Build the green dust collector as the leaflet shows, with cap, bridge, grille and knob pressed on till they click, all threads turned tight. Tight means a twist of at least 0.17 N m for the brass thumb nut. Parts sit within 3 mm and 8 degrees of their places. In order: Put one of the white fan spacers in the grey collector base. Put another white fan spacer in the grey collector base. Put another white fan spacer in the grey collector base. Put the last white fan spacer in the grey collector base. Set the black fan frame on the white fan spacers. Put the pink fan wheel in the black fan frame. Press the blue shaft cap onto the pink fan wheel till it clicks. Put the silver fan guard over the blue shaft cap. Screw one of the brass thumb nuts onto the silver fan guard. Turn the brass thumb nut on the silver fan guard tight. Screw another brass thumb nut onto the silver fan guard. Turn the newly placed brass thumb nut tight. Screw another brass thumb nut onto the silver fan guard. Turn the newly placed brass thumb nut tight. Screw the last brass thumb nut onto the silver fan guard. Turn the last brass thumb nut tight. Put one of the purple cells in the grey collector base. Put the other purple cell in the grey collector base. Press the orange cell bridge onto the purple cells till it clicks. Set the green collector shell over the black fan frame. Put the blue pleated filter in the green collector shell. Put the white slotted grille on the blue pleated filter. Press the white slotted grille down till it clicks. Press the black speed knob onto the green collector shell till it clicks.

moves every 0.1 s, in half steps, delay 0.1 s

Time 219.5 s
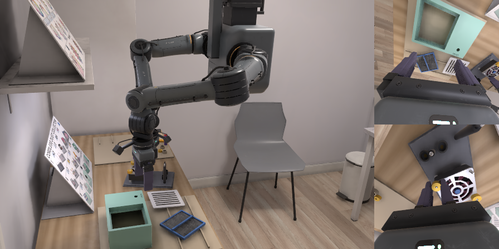C521 R463694615500600500463500407023e447575668 L468657512500600500458500591094e533565488

R500496500499610498500
R500496500499610498500
R500496500500608500500
R500496500500608500500
R499496498500610500500
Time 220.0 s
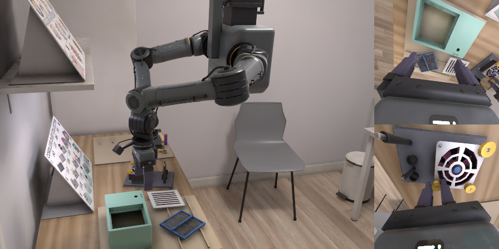C521 R463694615500600500400500496023e448587676 L468657512500600500458500591094e533565488

R499496498500610500500
R500496500500610500500
R500496500500608500500
R499496498500608500500
R499496498500610500500e505516506
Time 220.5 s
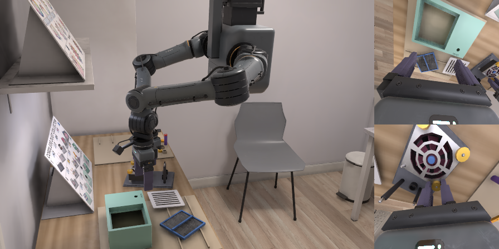C521 R463694615500600500446500584023e451596681 L468657512500600500458500591094e533565488

R499496498500610500500e500500500
R499496498500608500500e499500503
R499496498500610500500e498498501
R499496498500610500500e500500500
R499496498500610500500e499496498
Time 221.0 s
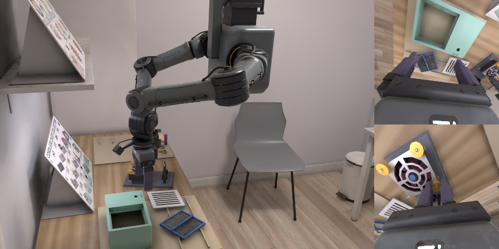C521 R463694615500600500537500593023e451597681 L468658512500600500459500591094e533565488

R499496498500610500500e501500502
R500496500500608500500e500498500
R499496498500610500500e499500503
R500496500500610500500e498498501
R499496498500610500500e500500500
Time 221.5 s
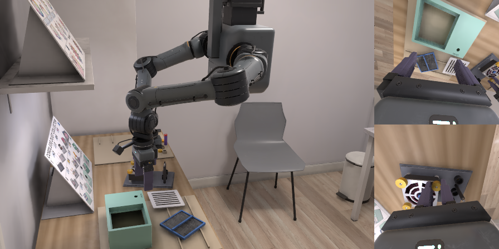C521 R463694615500600500600500504023e451597681 L468658512500600500459500591094e533565488

R500496500500608500500e499496498
R499496498500608500500
R500496500500602500510
R500496500500568500507e505512504
R500496500500528500500
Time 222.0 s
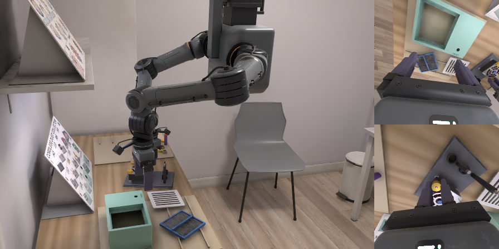C521 R463694615500600500564500424023e452600682 L468657512500600500458500591094e533565488

hold
hold
hold
hold
hold
R500500500
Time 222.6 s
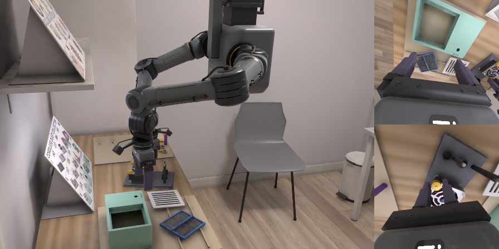C521 R463693615500600500555500416030e452599682 L468657512500600500459500591094e533565488

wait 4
R500502500
hold
hold
hold
R500500500500454500500
R500500500500408500500
R499498498500392500500e488470490
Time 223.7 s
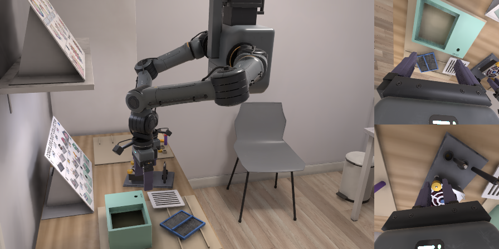C521 R463694615500600500566500425030e452599682 L468657512500600500459500591094e533565488

R500500500500390500500
R500500500500390500500e489466488
R500500500499392498500
R498498501500392500500
R500500500500390500500e493466481
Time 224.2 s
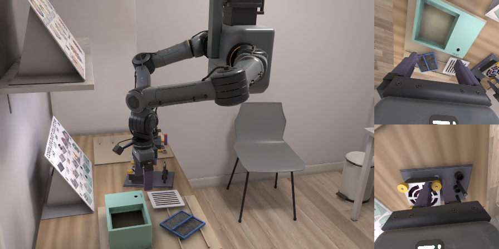C521 R463694614500600500598500519030e449591678 L468657512500600500458500591094e533565488

R502500499500390500500
R500498500500392500500
R500498500500392500500e496466479
R500500500500390500500
R500500500500390500500
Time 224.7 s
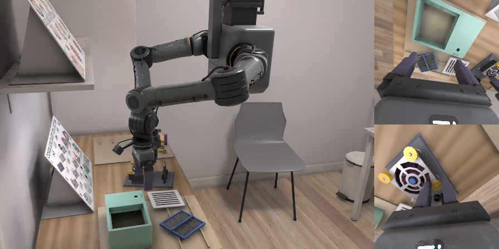C521 R463694615500600500534500594030e447582673 L468657512500600500458500591094e533565488

R500500500499390498500e500482487
R500500500499390498500e500488491
R500500500500392500500e500494496
R500500500498392501500e500506504
R500500500500390500500e499498503
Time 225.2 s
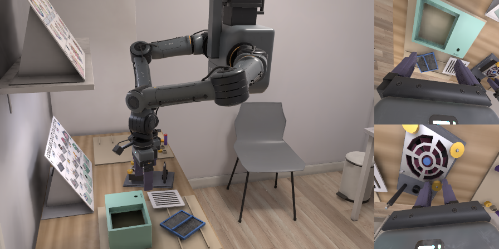C521 R463694615501600501435500576030e447577669 L468658512500600500459500591094e533565488

R499500503500390500500e500500500
R500500500500392500500e500500500
R500500500500392500500e500500500
R500500500499390498500e500500500
R500500500499390498500e499500503
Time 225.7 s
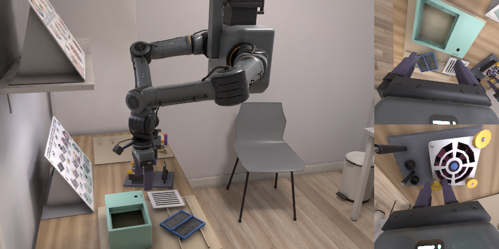C521 R463694615500600501402500483030e447577669 L468657512500600500459500591094e533565488

R498500501500390500500e500494496
R500500500500390500500e500498500
R499498498500392500500
R500500500500390500500
R500500500500398500489
